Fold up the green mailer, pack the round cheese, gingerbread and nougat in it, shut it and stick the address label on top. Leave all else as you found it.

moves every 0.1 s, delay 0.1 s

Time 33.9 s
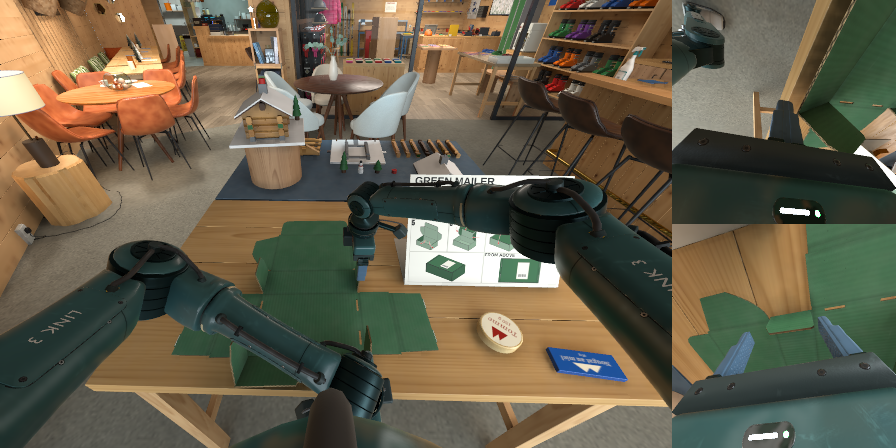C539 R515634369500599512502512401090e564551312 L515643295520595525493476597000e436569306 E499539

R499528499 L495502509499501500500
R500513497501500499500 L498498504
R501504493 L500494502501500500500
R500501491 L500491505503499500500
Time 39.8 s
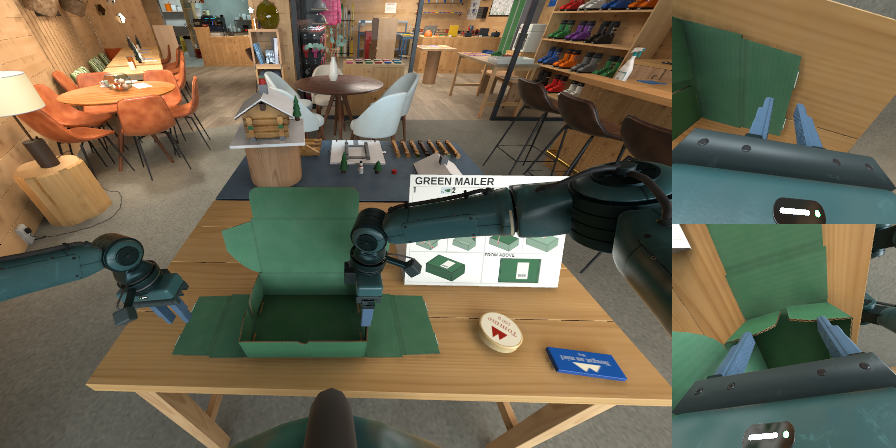C539 R515629336500600501500501400088e579543311 L410639332514599500401514501030e375552271 E499539

hold
hold
L500514502
L500527504500499501500
L500524503
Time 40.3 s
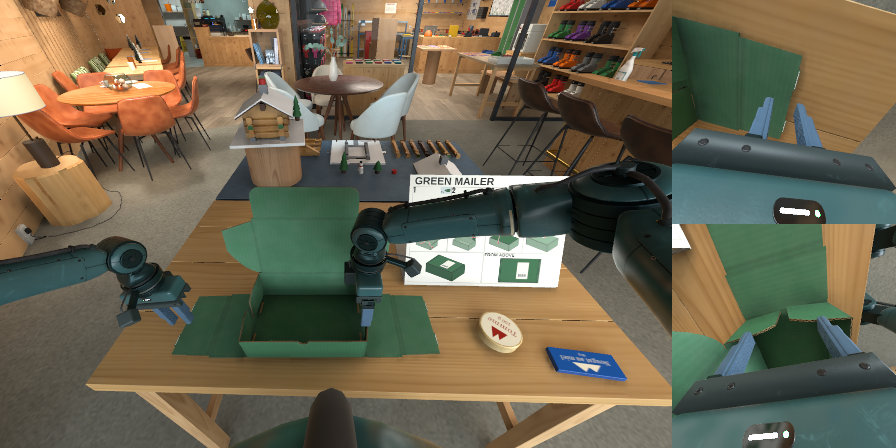C539 R515629336500600501500501400088e579543311 L411644333514599500401514500030e376555273 E499539

L500515502
L500512501
L500510501
L500509501
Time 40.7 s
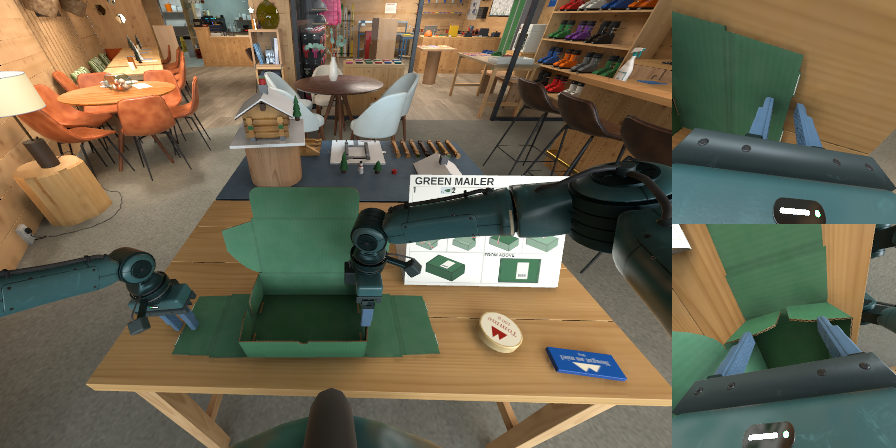C539 R515629336500600501500501400088e578543311 L410648333513599500401513500030e377557274 E499539

hold
hold
L509507501
L516505501
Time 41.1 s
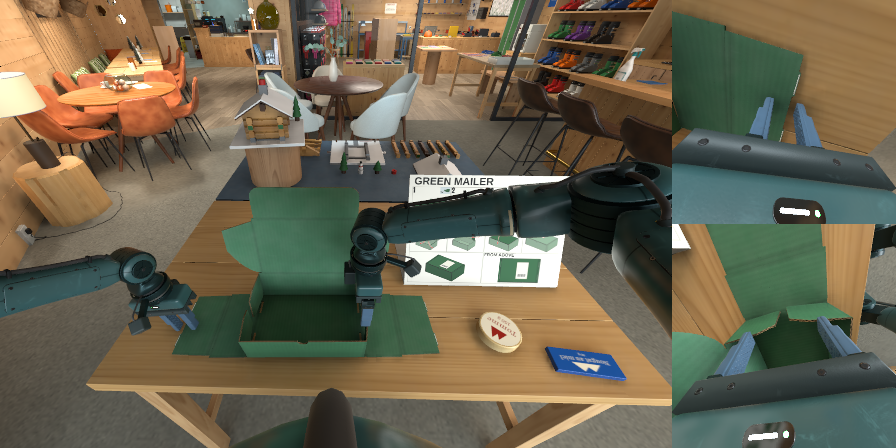C539 R515629336500600501500501400088e578543311 L411648333512599500401512499032e377557274 E499539

L517504501
L513502501500501498500
L508497500500501500500
L509491500500501504500
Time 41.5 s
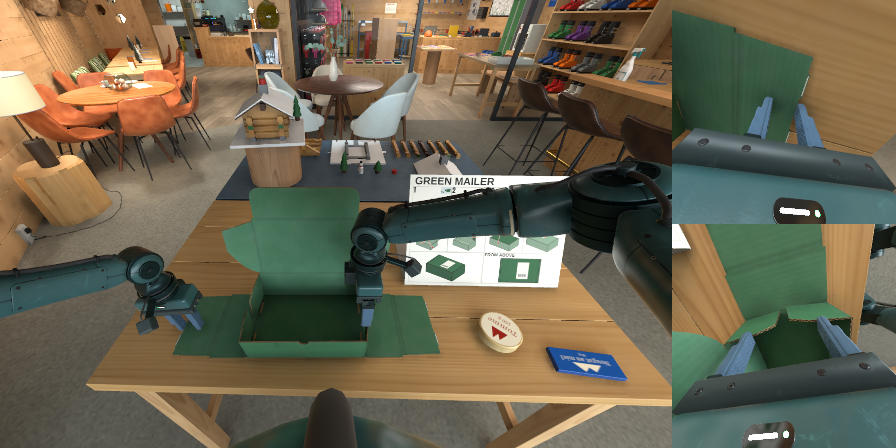C539 R515629336500600501500501400088e579543311 L414648333510600500400510500032e378556275 E499539

L512484500499501512500e506489512
L515481500499501519500e514488523
L517482501500500523500
L519485501500500525500
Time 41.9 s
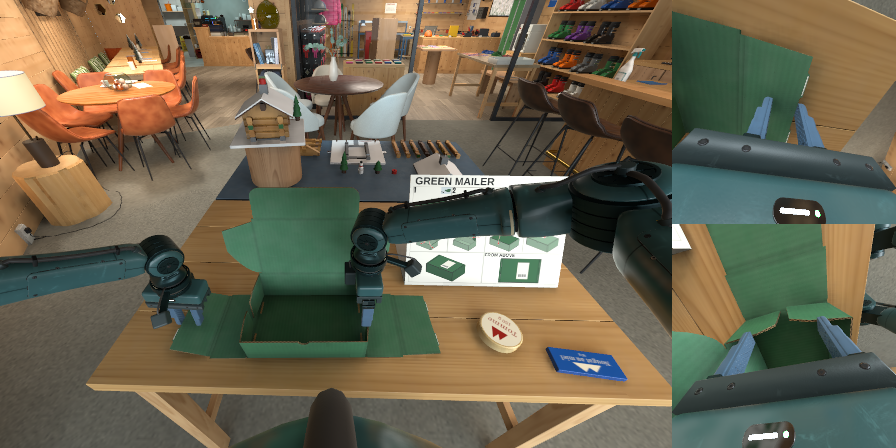C539 R515629336500600501500501400088e579543311 L416640333481598500402481499033e383552283 E499539

L520488501499501524500
L519490501499501519500
L507490501500501498500
L492490500500501476468
